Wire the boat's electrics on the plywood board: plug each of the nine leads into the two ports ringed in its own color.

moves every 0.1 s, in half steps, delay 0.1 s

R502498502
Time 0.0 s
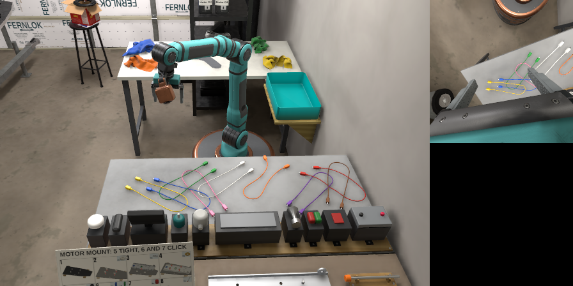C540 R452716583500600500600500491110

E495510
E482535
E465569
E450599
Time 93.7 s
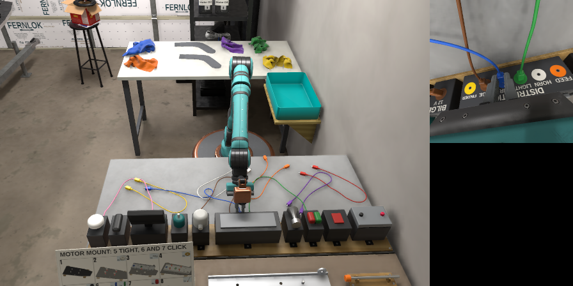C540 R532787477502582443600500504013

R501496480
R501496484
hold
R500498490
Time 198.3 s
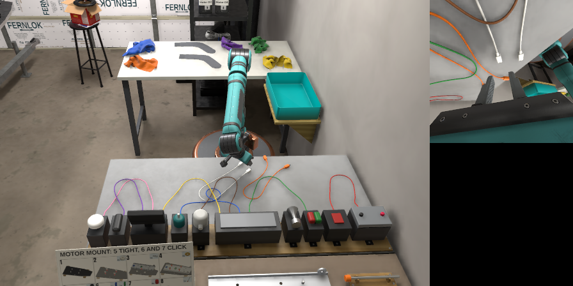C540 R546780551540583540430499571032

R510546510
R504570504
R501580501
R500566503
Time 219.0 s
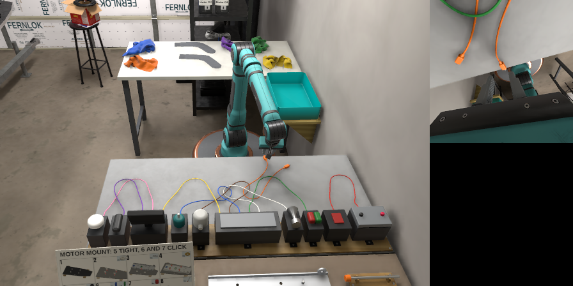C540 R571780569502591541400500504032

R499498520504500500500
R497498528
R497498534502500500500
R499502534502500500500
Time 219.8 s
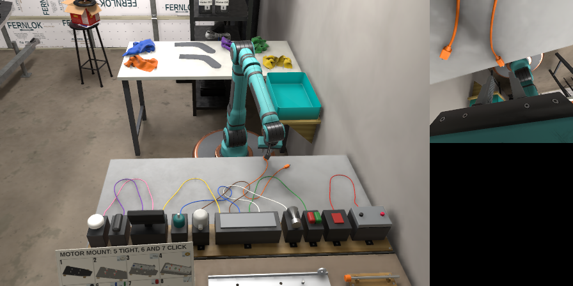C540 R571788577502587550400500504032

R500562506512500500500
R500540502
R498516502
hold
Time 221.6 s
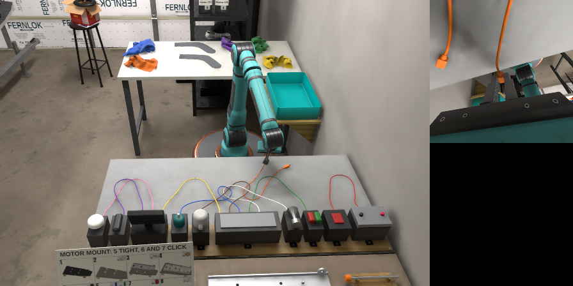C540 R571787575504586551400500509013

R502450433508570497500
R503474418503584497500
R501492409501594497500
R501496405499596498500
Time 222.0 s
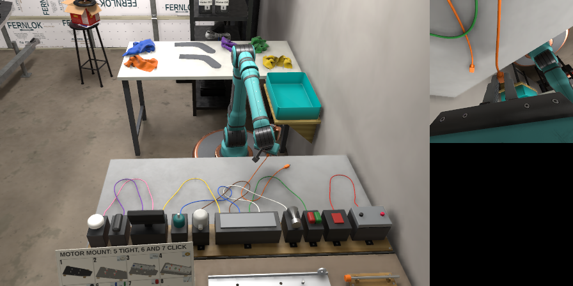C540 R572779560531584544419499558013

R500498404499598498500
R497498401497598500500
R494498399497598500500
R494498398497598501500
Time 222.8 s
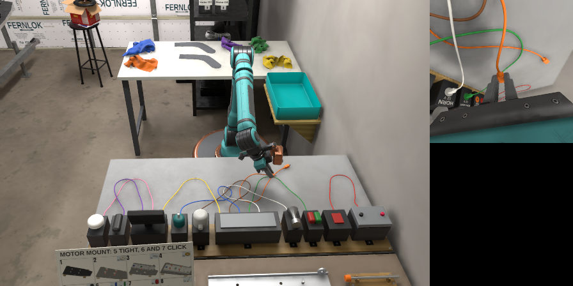C540 R570779525552584489523499597013

R484498400496598501500
R484498403498596501500
R482498407497592500500
R483498412496586501500
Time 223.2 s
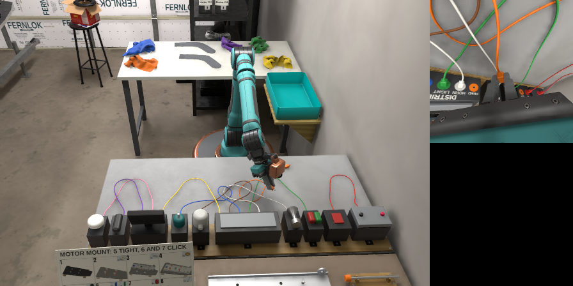C540 R567779504533585458580499560013

R485498414496580502500
R486500410497578501500
R487510418497564501500
R492530436498544501500
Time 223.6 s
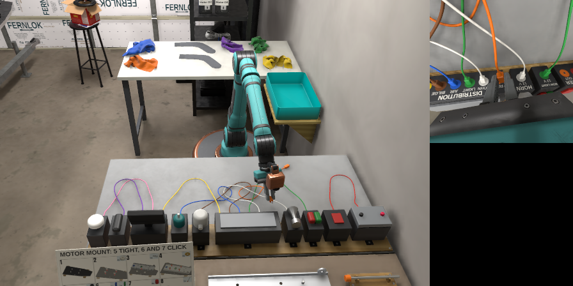C540 R564779489511585448598499519013

R496540461498524502500
R498536480
R498522494500504500500
R498508500
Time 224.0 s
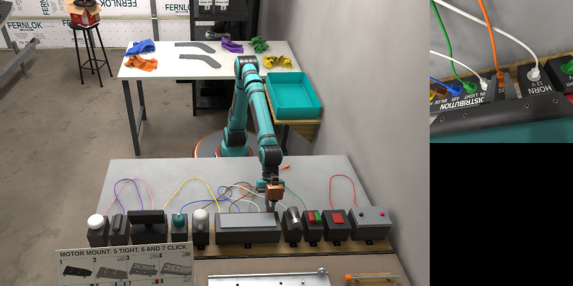C540 R564787482502584446600500504013

R500500502
hold
hold
R498498500
R496498496
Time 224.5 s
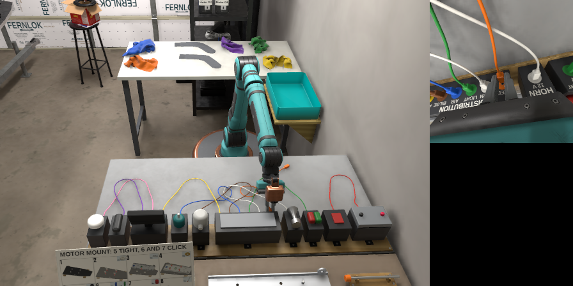C540 R564787482502584446600500504013

R494500492
R496498488
R498498486
R501498484
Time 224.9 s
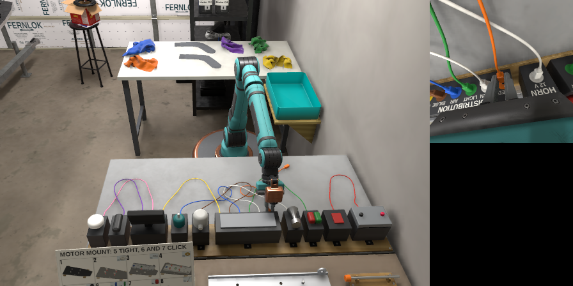C540 R563787480502584446600500504013

R499498482
R499498482
R501498480
R500498486
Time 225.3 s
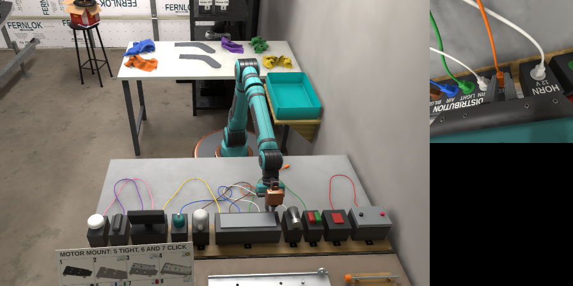C540 R563787476502585447600500504013

R500498488
R500498490
R500498494
R500498500
R500498504
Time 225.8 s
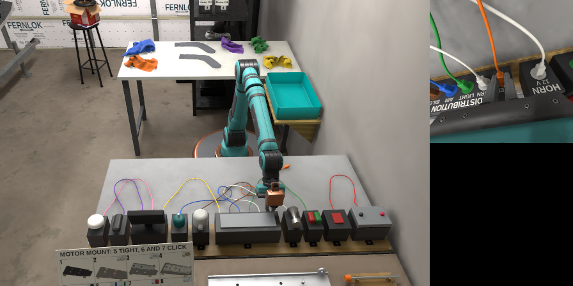C540 R563787476502585448600500504013

hold
hold
R500498504500500500519
hold
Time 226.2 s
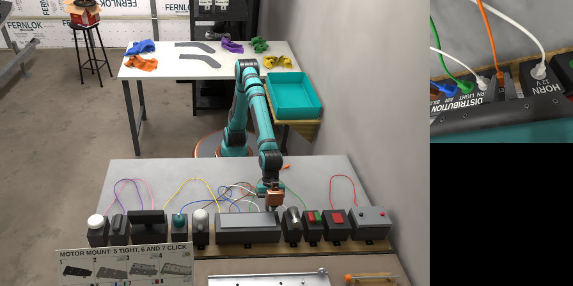C540 R563787476502584446600500504013

R500496502
hold
R498494502
R498484504
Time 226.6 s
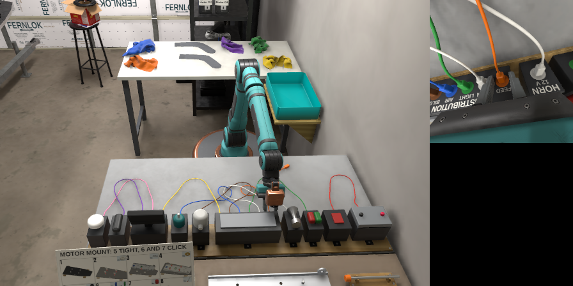C540 R563787477502584446600500504032

R500468506500498500500
R501442516500492500500
R505426532500482500500
R509426561498460500500
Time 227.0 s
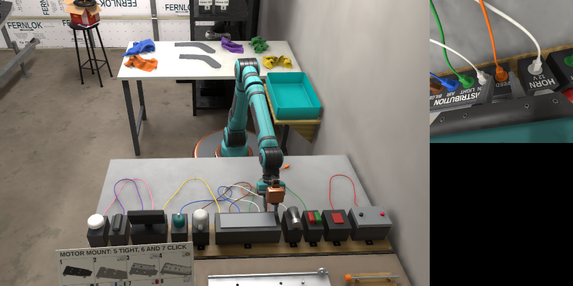C540 R563782478503585447600500505032

R514442590498440500500
R517464610498426500500
R521482620501418498500
R523496624501412498500
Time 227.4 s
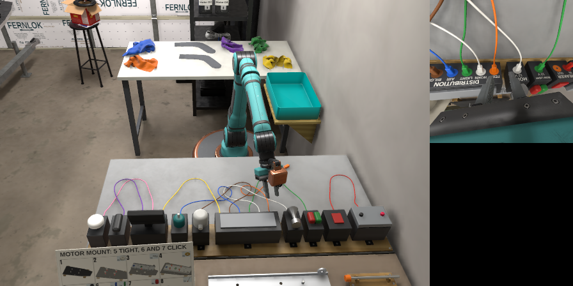C540 R566771495523584451590501544032

R522500626501406498500
R524500625501404498500
R522498620500404497500
R521500612501404497500
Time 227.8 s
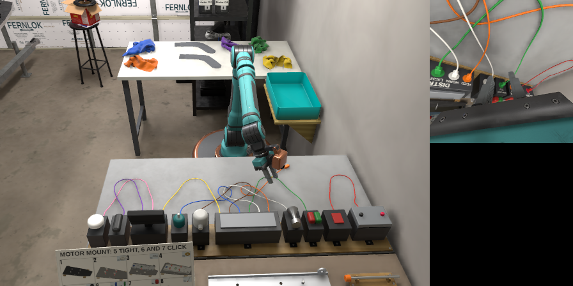C540 R571771518547584472550501587032

R518498607501402497500
R517500599504402499500
R514500593504404499500
R512500580504414500500
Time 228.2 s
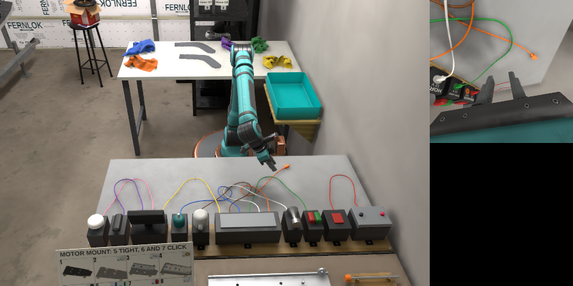C540 R574771537555583505490501599032

R506498566504428499500
R504498546504450499500
R502500525503470499500
R501500510502486501500
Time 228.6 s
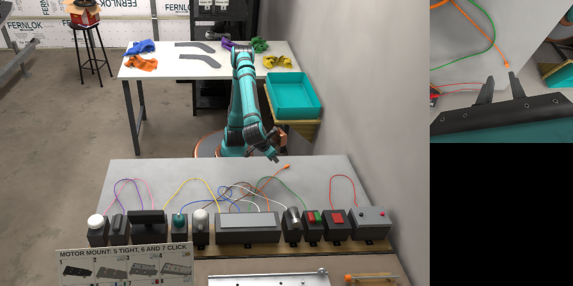C540 R576771548549583528450501587032

hold
R499498502
hold
hold
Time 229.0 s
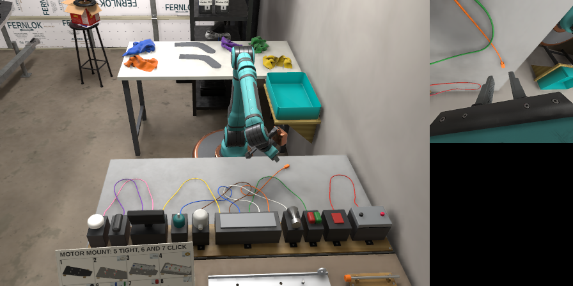C540 R576771548547583530446500584032

R502498504
R507498507
R523498517500498500500
R538498526
R555498537499498502500
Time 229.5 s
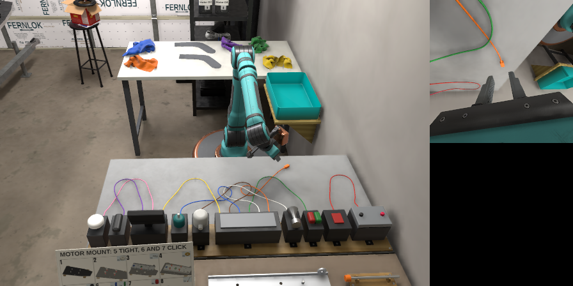C540 R580771551547583531446500584032

R565498544499498502500
R568498546
R564500542497498501500
R550514533
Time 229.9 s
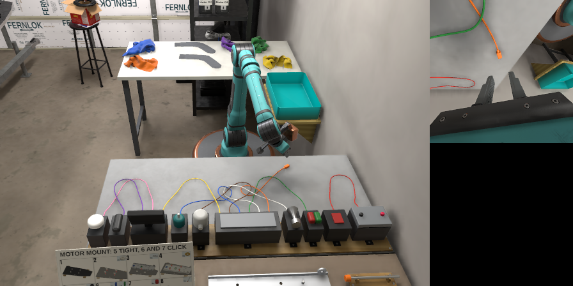C540 R592771558546584531445500583032

R534530525
R517564514500500500500
R506592506
R501604503
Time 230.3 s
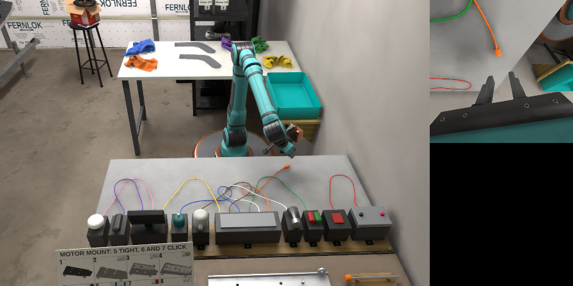C540 R597782561545584530444500583032

R499596502
R499568502
R499540502
R499516502
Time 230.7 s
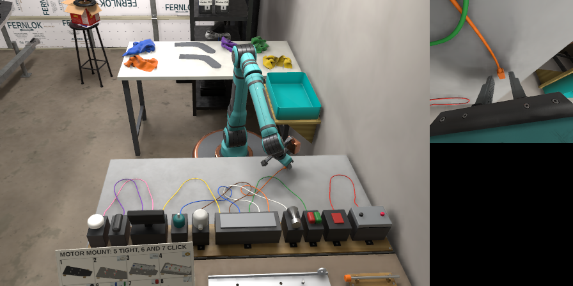C540 R597797561545584530444500583032

hold
hold
R499496502500500500468
hold
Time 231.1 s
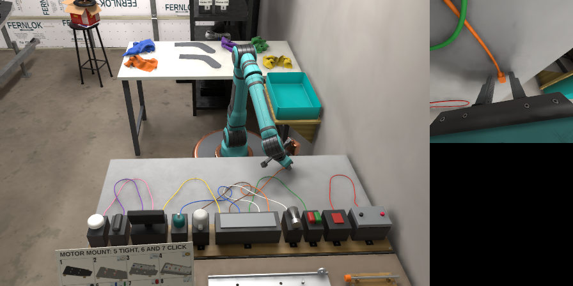C540 R597797561545584530444500583031

hold
hold
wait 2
R499488502
R499476502
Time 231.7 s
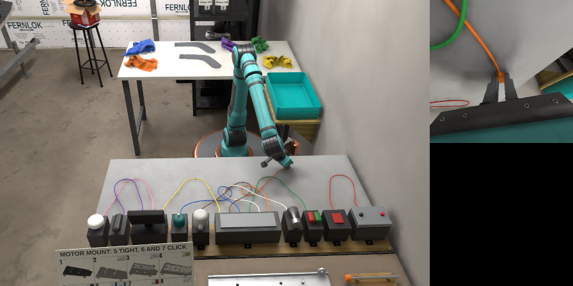C540 R597797561545584530444500583013

R501448498500504500500
R505424489500510500500
R515416467500528500500
R524424442498548499500
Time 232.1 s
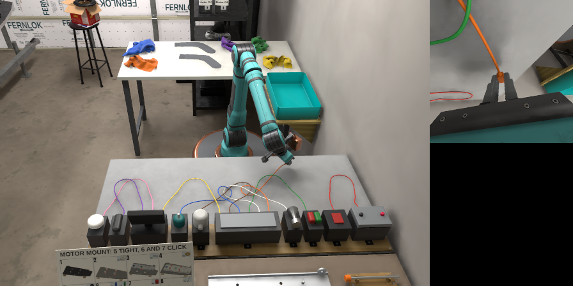C540 R598785559547584527451499587013

R536450415498570499500
R542472398499586497500
R544490386499594497500
R543496383498598498500
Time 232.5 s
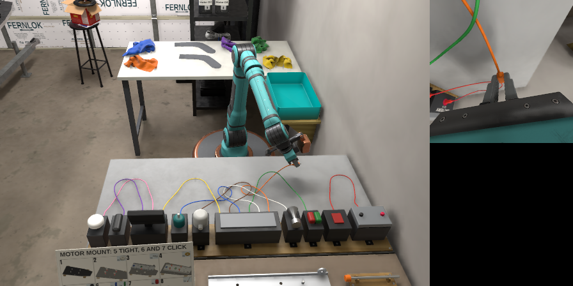C540 R605779541554584502499499600013

R543498384496598498500
R540498387496598499500
R535496394496590499500
R531496402496584500500
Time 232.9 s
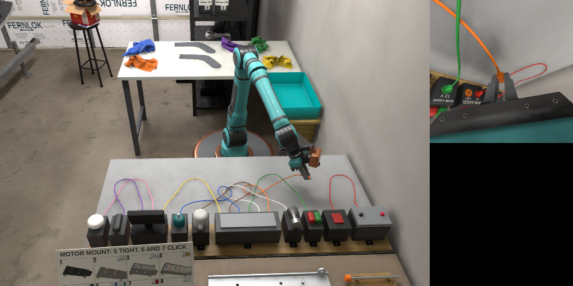C540 R613779519545584469557499582013

R528498407497578500500
R527496411497576500500
R524498413497574500500
R523498410497574501500
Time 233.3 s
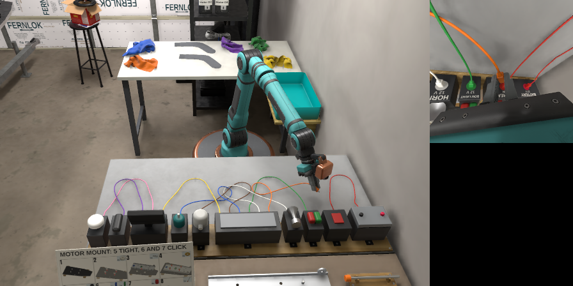C540 R618779502525584452589500545013

R523500404496572500500
R520516414497560501500
R513534433498540501500
R505540460498522500500
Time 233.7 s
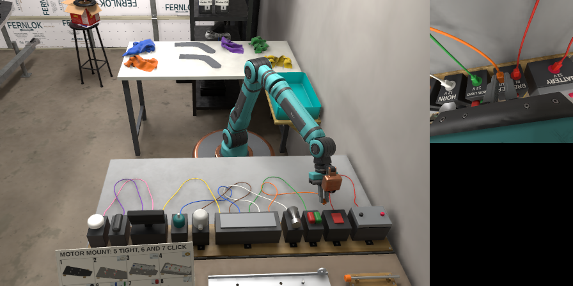C540 R622782486504584445600500508013

R501534482
R498520494
hold
hold
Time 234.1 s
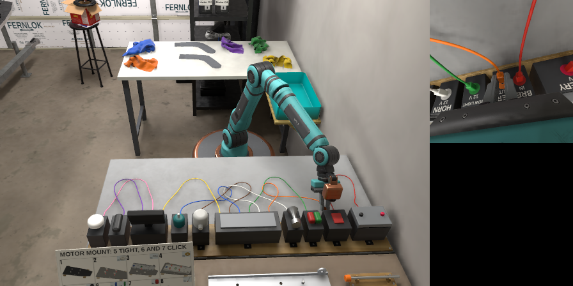C540 R622787483502583444600500504013

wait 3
R496498498
R494498494
R494498490
R499498486
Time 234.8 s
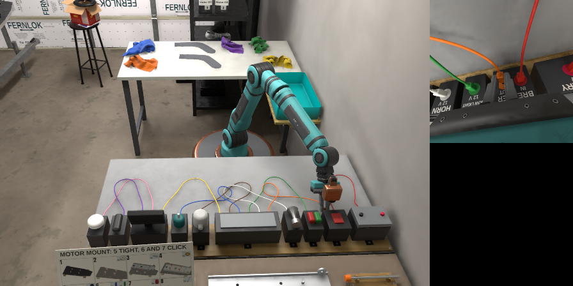C540 R622787482502583445600500504013

R501498484
R501498482
R499496484
R499496482
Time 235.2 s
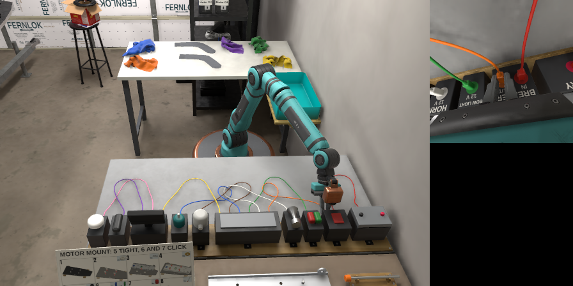C540 R622787479502583445600500503013

R498496486
R500496488
R500498490
R500498494
R500498500
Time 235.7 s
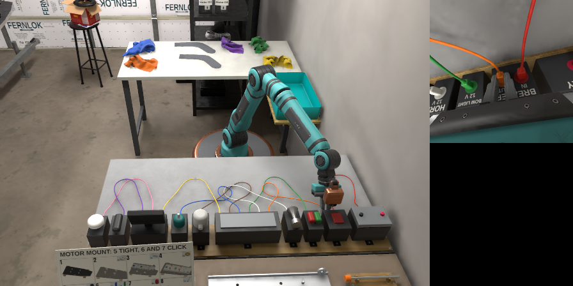C540 R622787479502584446600500503013

R500498504
hold
R498496504
hold
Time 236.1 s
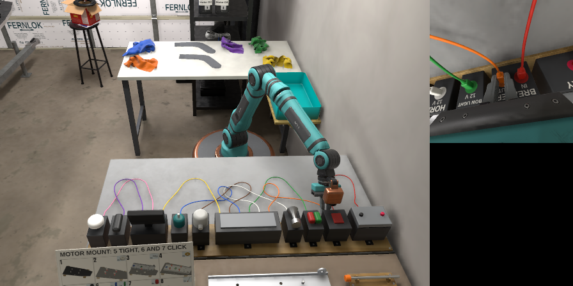C540 R622787479502583444600500504013

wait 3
R498496506
hold
hold
R498496502500500500500
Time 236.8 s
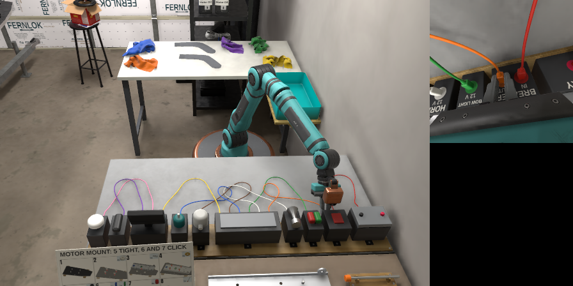C540 R622787479502583444600500504013

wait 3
R498496502500500500519
R500496504
R500494506
hold
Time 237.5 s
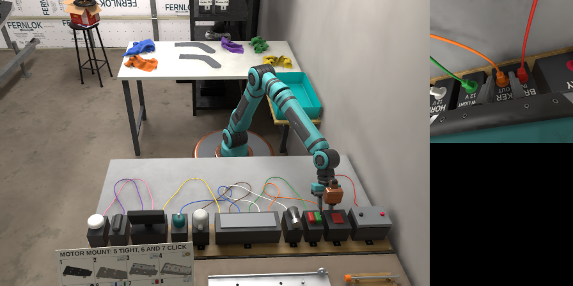C540 R622787479502583444600500504032

R498492504
R498486502
R498474504
R498456512496502500500
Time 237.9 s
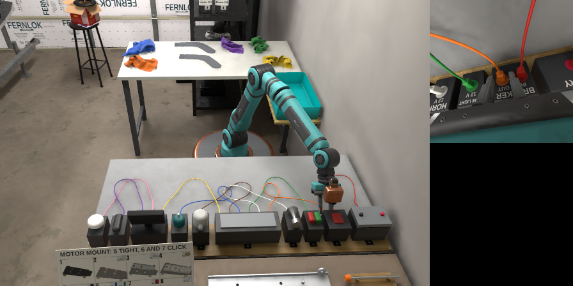C540 R622785479502583444600500504032

R497444528492506500528
R494436552486514500500
R492434574482520502500
R490434592478524502500
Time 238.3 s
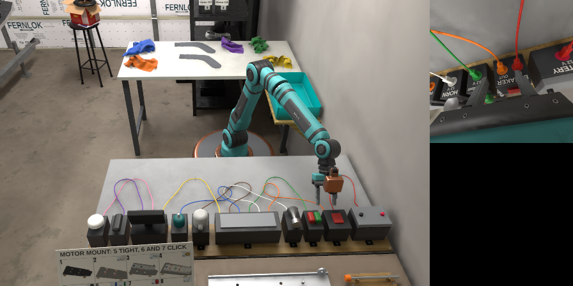C540 R621776485499580439600500498060

R492432600476526503500
R490432603474526504500
R489432604474526505500
R489434603475526506500
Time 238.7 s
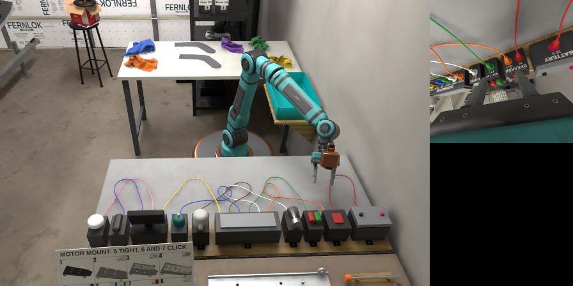C540 R619762506485567428598501480060

R488434601477526505500
R491438587479524505500
R491446569485518505500
R494462544491512505500
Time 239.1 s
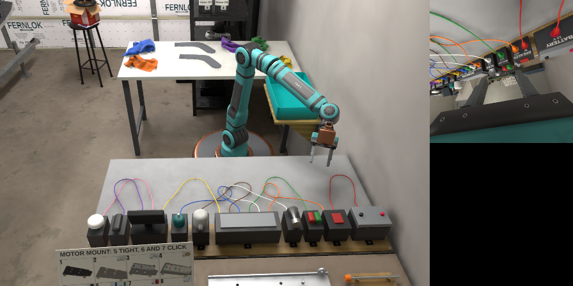C540 R618751523471556422594500465060

R496476523
R497490510498502501500
hold
hold
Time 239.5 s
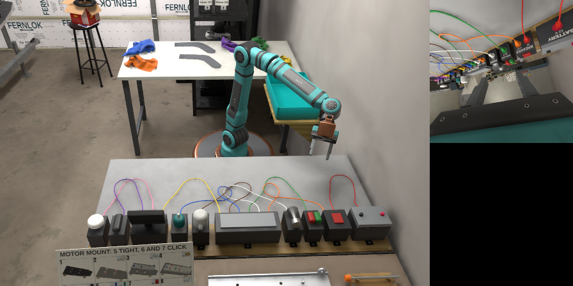C540 R617749526469554422593500463060

hold
hold
hold
R498496501
R497498499
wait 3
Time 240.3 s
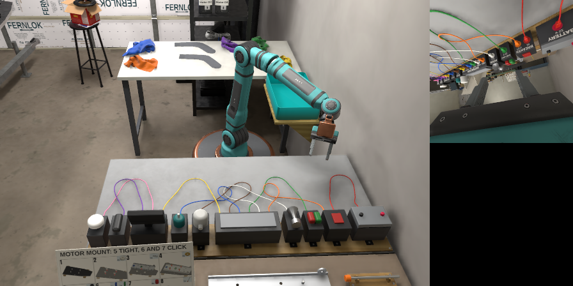C540 R617749525469554422593500463060

hold
hold
hold
hold
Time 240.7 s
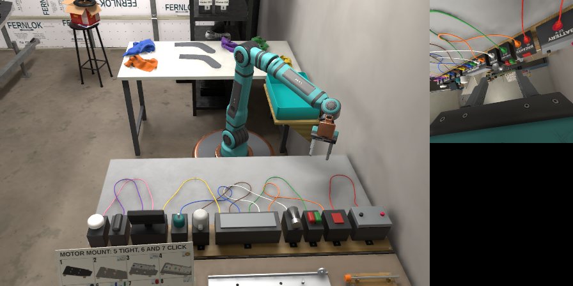C540 R617749525469554422593500463060

hold
hold
hold
hold
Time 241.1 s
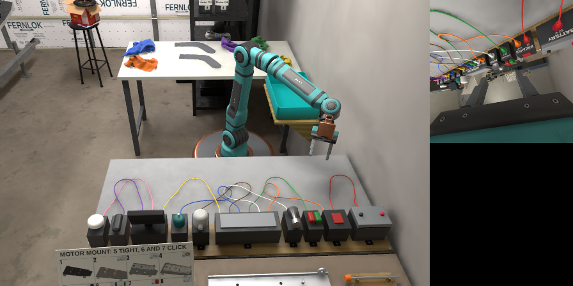C540 R617749525469554422593500463060

done
